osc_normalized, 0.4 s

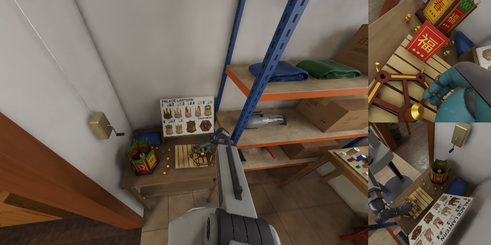R 538 -13 73, 3 -3 -100, 17 99 -2, 33, tips 15 23 122, 23 71 123, 6 71 123, -8 31 78, -18 32 70. Base. Camera 35 165 880, 71 -5 -70, -7 -100 0

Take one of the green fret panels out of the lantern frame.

[0.029, 0.044, 0.113, 0.001, 0.013, -0.069, 0.45, -0.001, 0.034, 0.000, 0.000, -0.019, 0.000, 0.000, -0.029, 0.000, 0.000, 0.000, 0.000, 0.000, 0.000, 0.000, 0.000, 0.000, 0.000]
